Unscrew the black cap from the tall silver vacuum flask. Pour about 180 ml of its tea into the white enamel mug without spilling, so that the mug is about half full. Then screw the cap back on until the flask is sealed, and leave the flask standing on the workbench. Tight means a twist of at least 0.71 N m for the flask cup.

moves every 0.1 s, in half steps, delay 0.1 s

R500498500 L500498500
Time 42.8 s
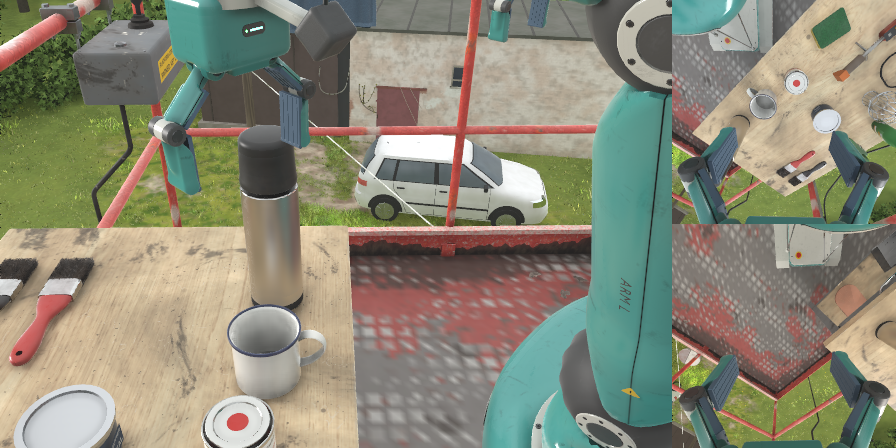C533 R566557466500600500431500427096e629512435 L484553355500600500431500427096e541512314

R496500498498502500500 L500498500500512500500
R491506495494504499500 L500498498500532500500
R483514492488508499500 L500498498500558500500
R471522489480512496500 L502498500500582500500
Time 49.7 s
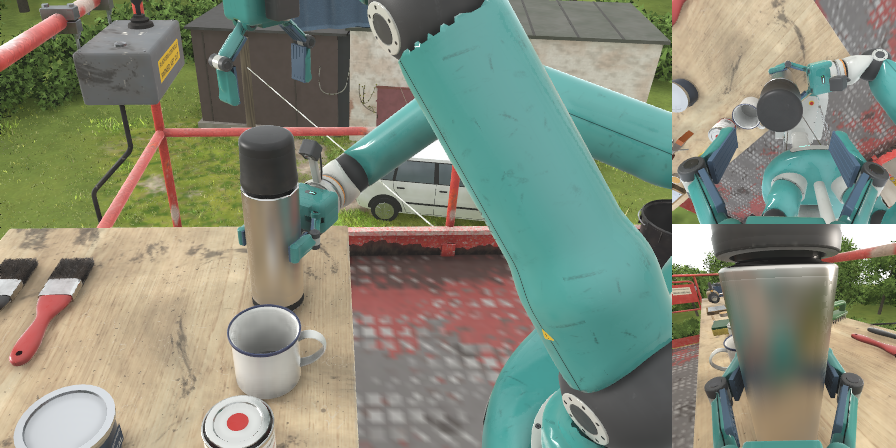C533 R478614415452500412412500548073e562572451 L481562419500600500570500571096e520524362

hold
L498510496
L496526496
L496544496500498500500
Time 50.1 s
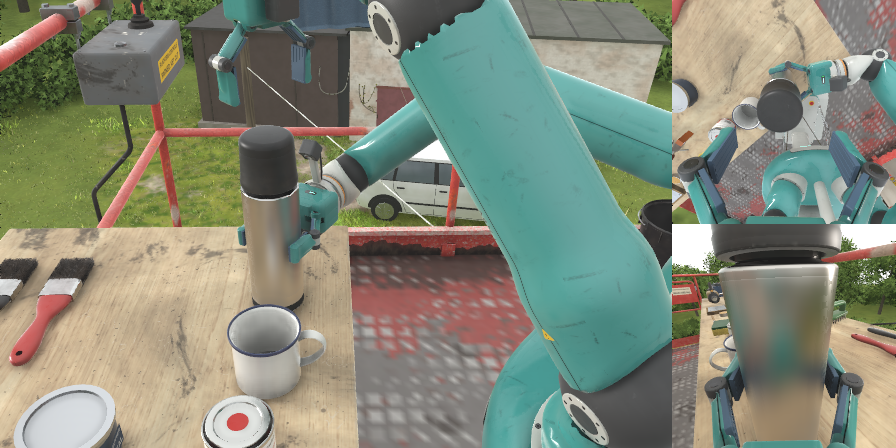C533 R478614415452500412412500548073e562572451 L481563419500600500570500571096e520523361

L496558496
L496562496
L498558496
L500548498
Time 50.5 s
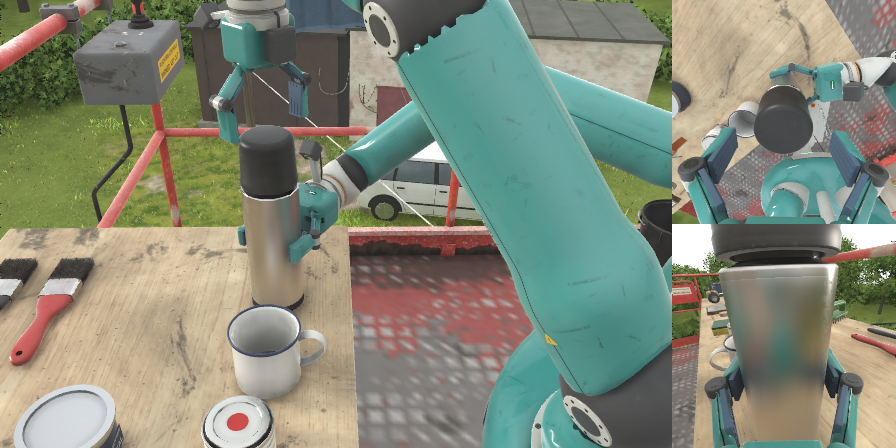C533 R478614415452500412412500548073e562572451 L480575418500600500569500572096e519523358

L502536498
L502524498
L502512498
hold
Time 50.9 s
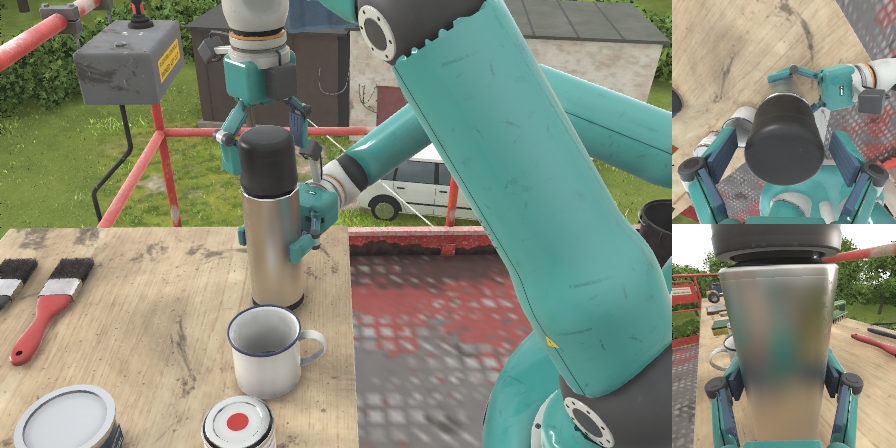C533 R478614415452500412412500548073e562572451 L480584418500600500569500572096e518523357

hold
L502496498500498500460
L502496498500498500460
L500498500500500500460
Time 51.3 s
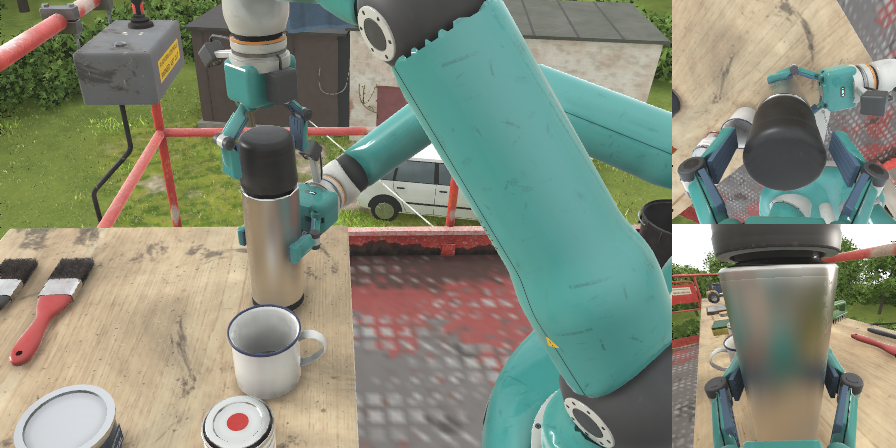C533 R478614415452500412412500548073e562572451 L480584418500600500569500572096e518523357

L500498500500502500460
L502498498500500500460
L502496498500500502460
L500496498500500500490
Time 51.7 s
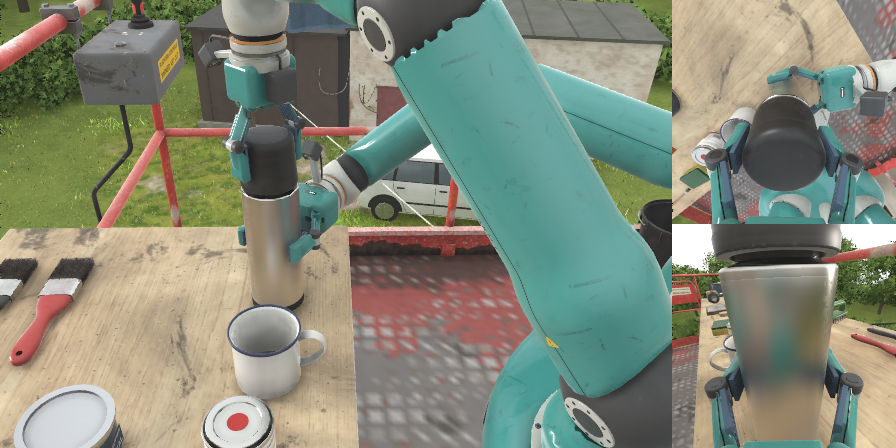C533 R478614415452500412412500548073e562572451 L480584418500600500569500572073e518523357

L500496498500500500490
L500496498500500500490
hold
hold
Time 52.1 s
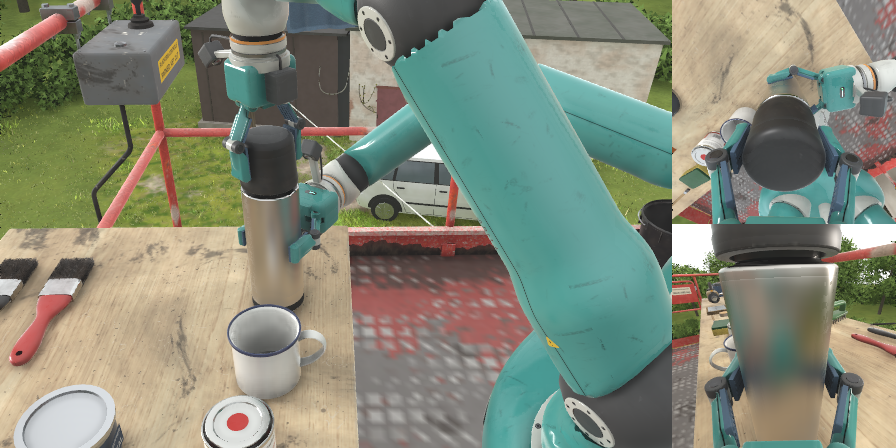C533 R478614415452500412412500548073e562572451 L480584418500600500569500572072e518523357

hold
hold
R502498498500502500500 L502496498500480500500
R502498498500506500500 L502496498500456500500
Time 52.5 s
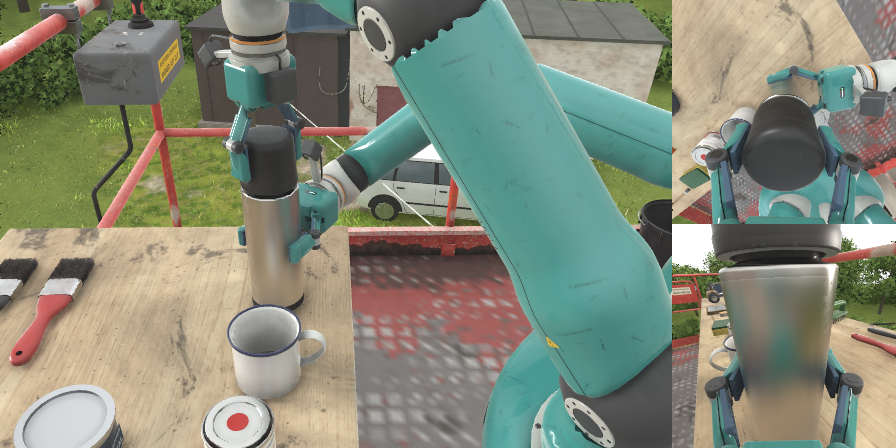C533 R478614415452500412412500548073e562572451 L480584418500600500569500572072e518523357

R500498500500512500500 L500496498500424500500
R500498502500518500500 L498496498500398502500
R498498504500522500500 L498496498500384502500
R500498504500524500500 L498496498500382502500
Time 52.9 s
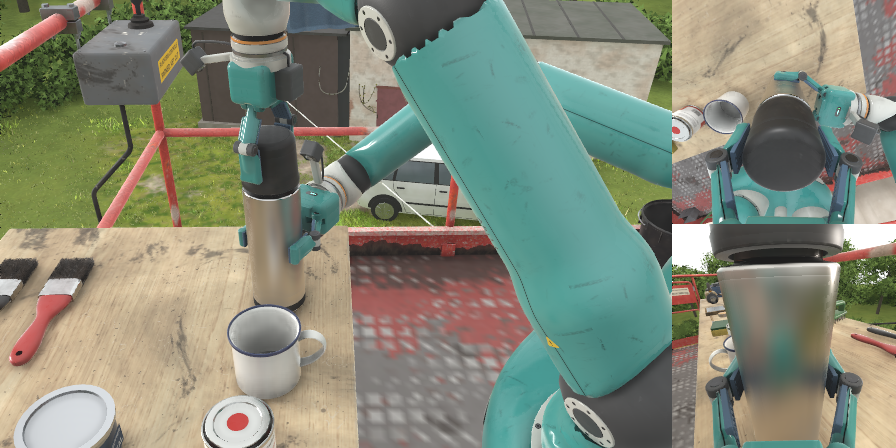C533 R478614415450500414414500550072e563570451 L480584418501600500530500595072e518523357

R502498504500520500500 L500496500500388500500
R502498504500516500500 L500496500500392500500
R502498504500516500500 L500496500500392500500
R502498504502516500500 L500496500500392500500
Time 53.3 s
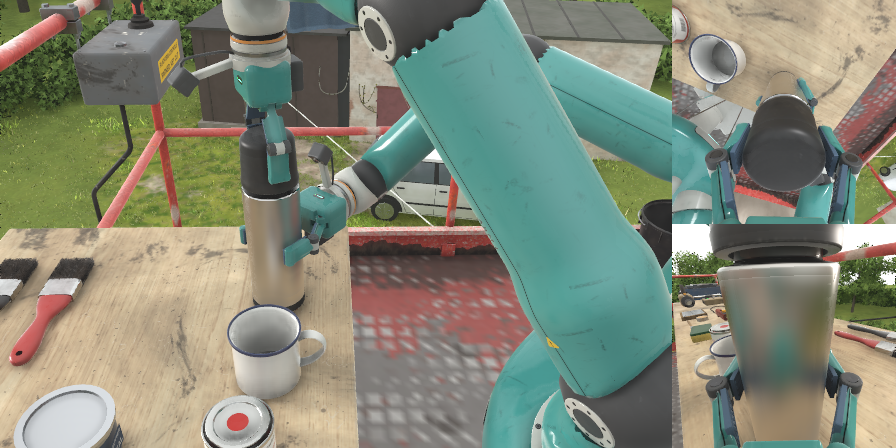C533 R478614415438499422422500562072e565565452 L480584418500600500449500586072e518523357

R502498504500516500500 L500496500500392500500
R502498504500516500500 L500496500500390500500
R502498504500516500500 L500496500500390500500
R504498502502516500500 L500496498500392500500
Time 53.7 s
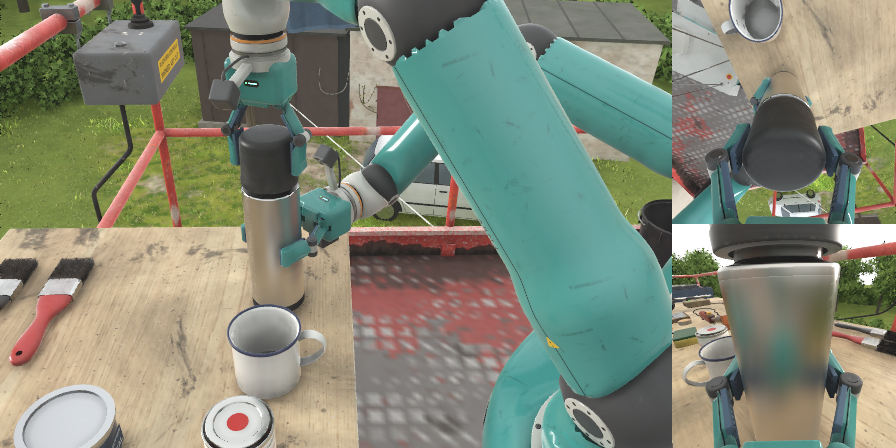C533 R477614415430499429429500570072e566561452 L480584418500600500403500523072e518523357

R504498502500516500500 L500496498500392500500
R504498502500516500500 L500496500500392500500
R502498504500516500500 L498496500500392500500
R504498504502516500500 L498496500500392500500
